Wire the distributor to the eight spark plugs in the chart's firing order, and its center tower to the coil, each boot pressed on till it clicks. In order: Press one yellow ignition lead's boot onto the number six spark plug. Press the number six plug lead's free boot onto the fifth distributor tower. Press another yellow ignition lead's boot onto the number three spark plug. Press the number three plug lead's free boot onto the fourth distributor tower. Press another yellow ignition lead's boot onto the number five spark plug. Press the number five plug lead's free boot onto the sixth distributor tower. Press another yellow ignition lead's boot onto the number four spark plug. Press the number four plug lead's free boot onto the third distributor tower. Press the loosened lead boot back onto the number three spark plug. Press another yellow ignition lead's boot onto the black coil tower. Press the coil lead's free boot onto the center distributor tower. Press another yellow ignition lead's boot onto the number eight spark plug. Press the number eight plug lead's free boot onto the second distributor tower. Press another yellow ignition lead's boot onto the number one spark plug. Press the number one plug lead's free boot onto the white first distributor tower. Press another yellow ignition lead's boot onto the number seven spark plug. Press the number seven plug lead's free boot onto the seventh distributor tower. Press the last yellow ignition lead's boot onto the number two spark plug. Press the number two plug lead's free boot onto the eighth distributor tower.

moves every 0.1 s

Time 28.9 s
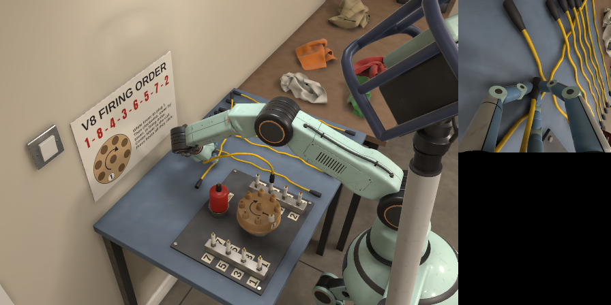C543 R483768536533575557594467489010t500488645i513508646m492507645e528676467

hold
hold
R500497499
R500491499
R500480498498498499500t500520488i473483480m524484481
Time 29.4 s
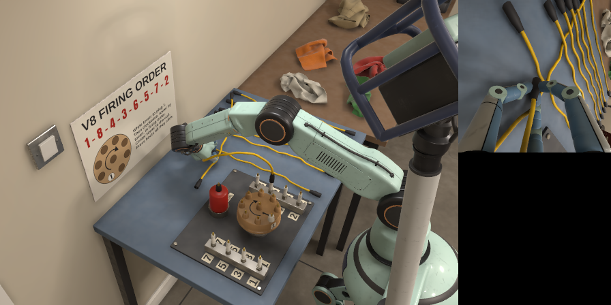C543 R483765535533576557594467489009t500488645i512508646m492507645e528675467

R500470496496495497500t500515492i478486486m518487487
R500462492493490494500
R500456486490486492500
R500456479487482490500t500517490i477486484m520487485
R501458473485478489500t500520488i474484481m523486482
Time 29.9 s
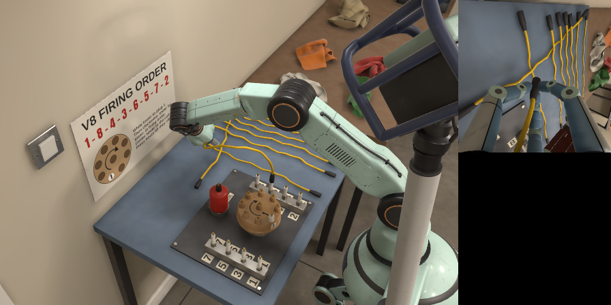C543 R482743527530581551587455521010t500487646i512508646m491506645e534659463

R501462468485476488500t500522486i472483478m525484479
R502465465486476488500t500523486i471482477m526483478
R502467462486475489500i471482476
R503469459486474489500
R505471457487474489500
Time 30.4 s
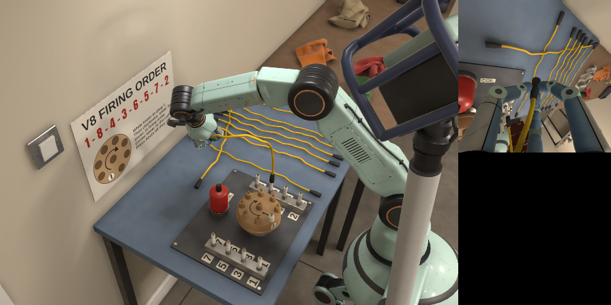C543 R483726509525587543559451565009t500487645i512508646m492506645e544643453

R507474456487474489500
R509477454488474489500
R511480453488474489500
R514485453488474488500
R517489453489474487500
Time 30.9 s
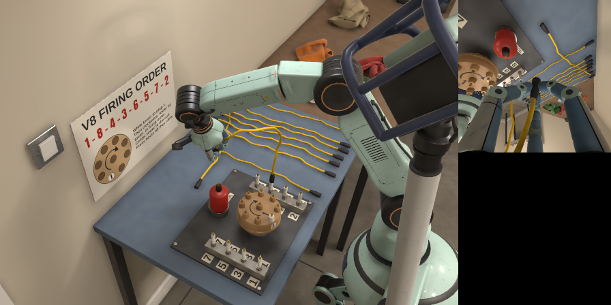C543 R489714481524591534503464593009t500487645i512508646m492506645e554632443

R521496455490475486500
R524503458490477484500
R526512465491480483500
R527518474493483484500
R526522484494487487500
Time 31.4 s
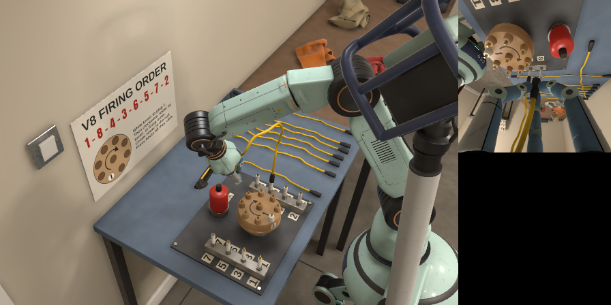C543 R503719461536587532458484590009t500487645i512508646m492506645e558628437

R523523493496492491500
R517520500498496495500
R512515503499499497500t500521487i473483479m524485481
R507510504t500518489i476485482m521486484
R504506502t500516491i479486485m518488487
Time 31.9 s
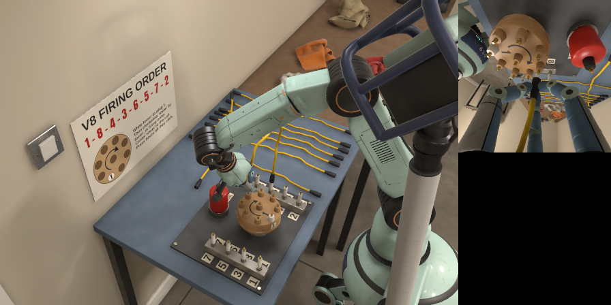C543 R511727462541586532453490588009t500487645i512508646m492507645e558628438

hold
R500500500
hold
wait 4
R500502502497500503500
R501504503493500506500
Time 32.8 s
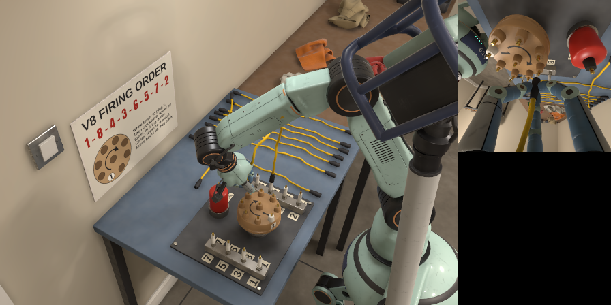C543 R511728462539587530453491588010t500487645i512508646m492507645e559628438

R501504504492500507500
R500504503493500507500
R501504502496500504500
R502504502
R502504503
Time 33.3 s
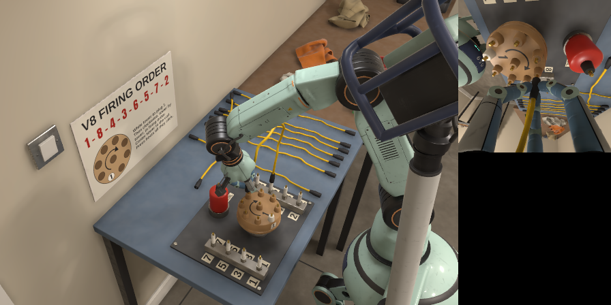C543 R511730463531592521454495588010t500487645i512508646m492507645e563625440

R502504504
R502503503
R502502502
R501503501
R500504500
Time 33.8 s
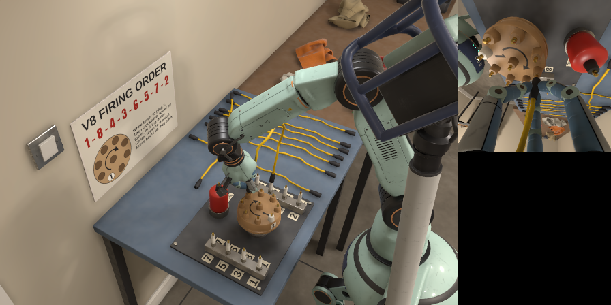C543 R512733464531592521454495588010t500487645i512508646m492507645e563626440

R499506499
R499508499t500519489i475486482m521486484
R499510499t500521487i473484479m523485481
R500511500t500523486i471482477m526483479
R500510500
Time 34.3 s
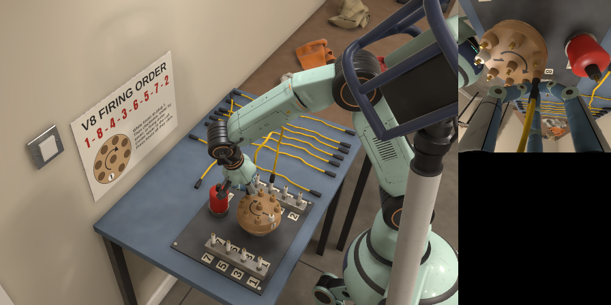C543 R512735464531592521454495588009t500488645i511508646m491507645e561627440

Rm526483478
R500505501
R500503501499500500500
hold
R500503500
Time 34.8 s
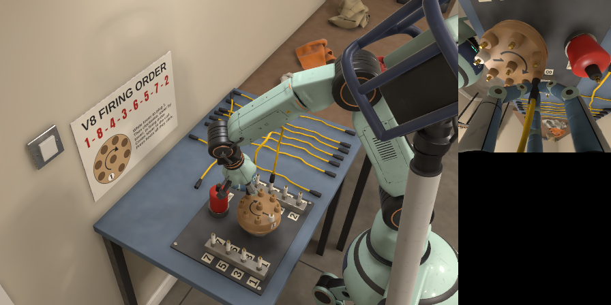C543 R512735464531593521454496588009t500487645i511508646m492507645e561626441

hold
hold
R499500500
R499498500
R500498500
R500498500
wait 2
R499500500t500512494i484490490m514491491
R499501500t500501500i499500500m501500500
Rt500498500i502501500m498501500
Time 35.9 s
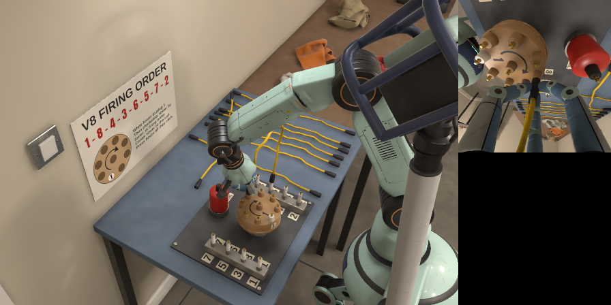C543 R512735464531593521454496589010t500486646i512508646m491507645e561626441

Rt500496500i504502500m497502500
Rt500489500i509505500m490506500
Rt500479500i518510500m477512500
R500499500i516508500m481510501
R499497499t500489500i511505500m487506501
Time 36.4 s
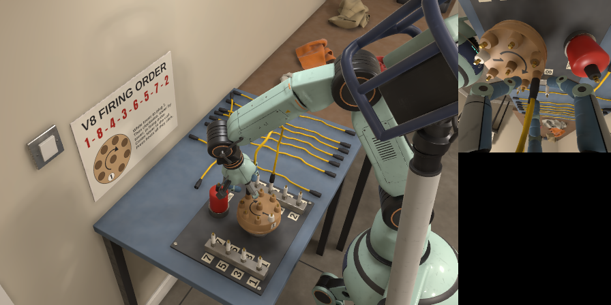C543 R512735464531593521454496588052t500465646i529517647m471517646e561626441

R496493497
R493489496
R488482493
R481476491
R474471491500500501500
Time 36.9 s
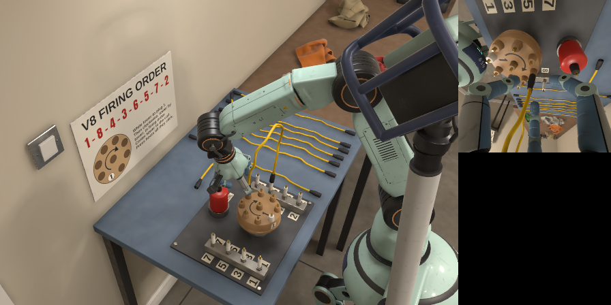C543 R504725460531593521454496588056t500464646i531518647m469518647e561626439

R468470494501501503500
R463474502501501507500
R461479510501502511500
R464484521502503516500
R467487531503503520500
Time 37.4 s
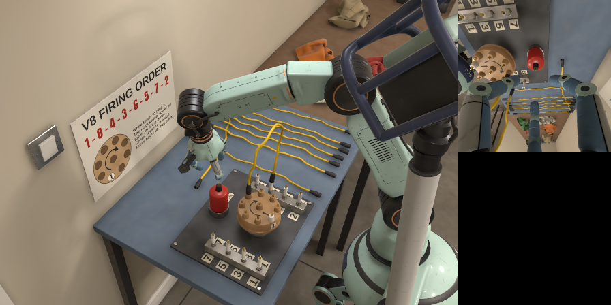C543 R484713467513597523459484590056t500464646i531518647m469518647e558628440

R476488540505504522500
R484488545506505523500
R493489548507505522500
R501490550508505520500
R508491551509506518500
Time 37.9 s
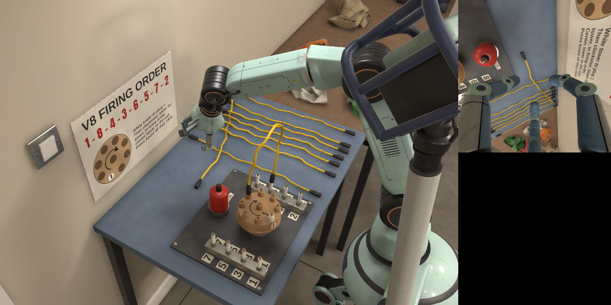C543 R478707492478591535479460589056t500464646i531518647m469518647e568624443

R514492550509507517500
R519493550509507515500
R524494549508507514500
R528496546508507513500
R532497543508507511500
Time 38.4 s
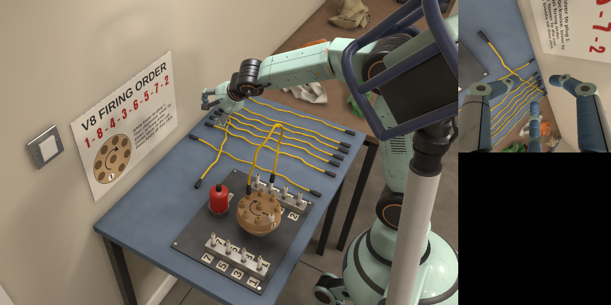C543 R490703519462576552503445583056t500464646i531518647m469518647e579619444

R539497544507508510500
R546497544507509509500
R550498538506508507500
R550500530504507506500
R549503523501506506500
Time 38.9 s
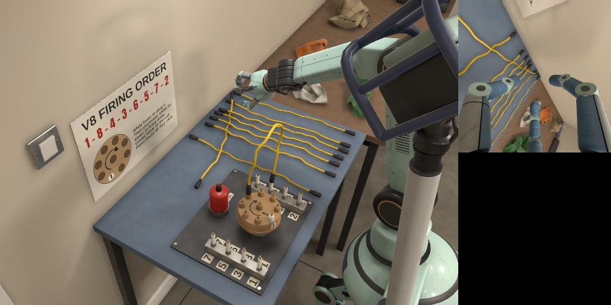C543 R513702537459566564521439576056t500464646i531518647m469518647e587617442

R549505516499506506500
R548507509498505505500
R548509503496504505500
R547513495493504505500
R546517487490504504500
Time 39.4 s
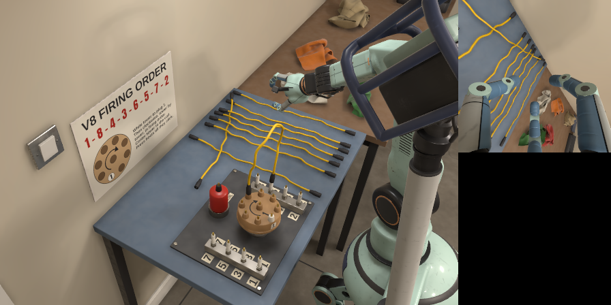C543 R539707540457565563534447578056t500464646i531518647m469518647e593615437

R545521480488504503500
R544522476486505502500
R545523476484506500500
R544524479483507499500
R541526481482508497500
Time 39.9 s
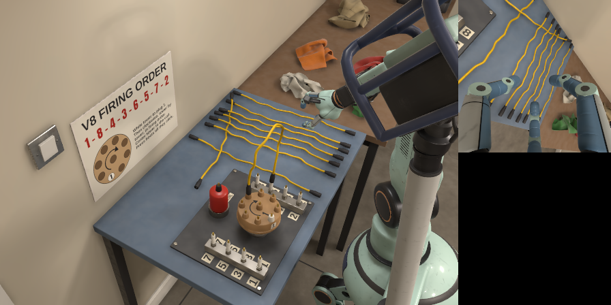C543 R564719527460578548544471585056t500464646i531518647m469518647e594615431

R539528482480508494500
R536531482478507492500
R532535483478506490500
R526538487478504487500
R520540490478502485500
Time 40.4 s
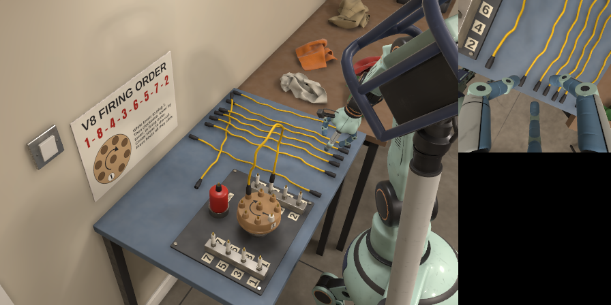C543 R583737516477596516552498585056t500464646i531518647m469518647e593616444

R513540493481500486500
R508538496486499488500
R504531497491499492500
R501523499496499495500
R500515500
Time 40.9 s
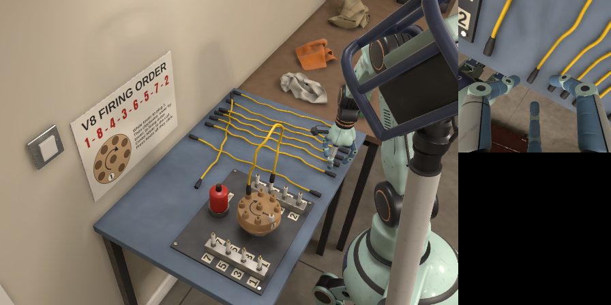C543 R588756513496600493552509585056t500464646i531518647m469518647e590624466

R500509500
hold
hold
hold
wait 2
R500503500t500504500i495498500m504497500
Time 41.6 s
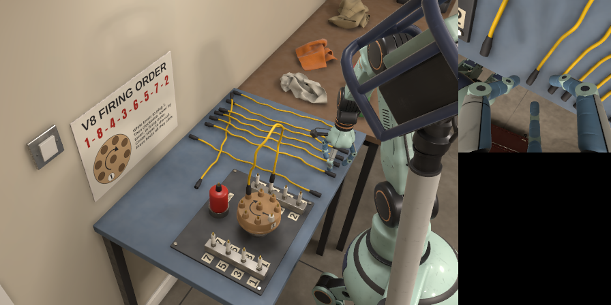C543 R588758513496600493552508585056t500464646i531518647m469518647e589624467

R500507500500501500500
R501511500t500504500i496498500m504497500
R501514500500502500500t500504500i496497500m504498500
R500515500t500504500i496497500m504498500
R500515499t500504500i496497500m504498500
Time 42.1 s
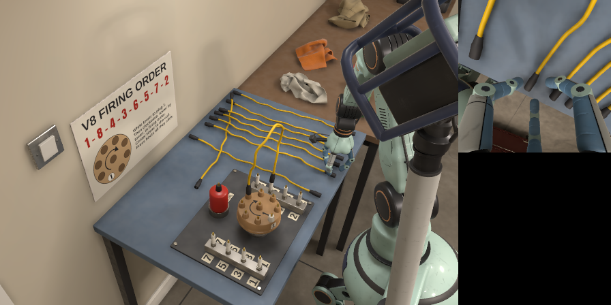C543 R588765513496600493554508584042t500471646i525514647m475514647e589627473

R500514499t500504500i496497500m504498500
R500512498t500504501i495498500m504498500
R500509499t500504501i495498500m504498500
R500506499t500504500i495498500m504498500
R500507499t500506499i496498500m504498500
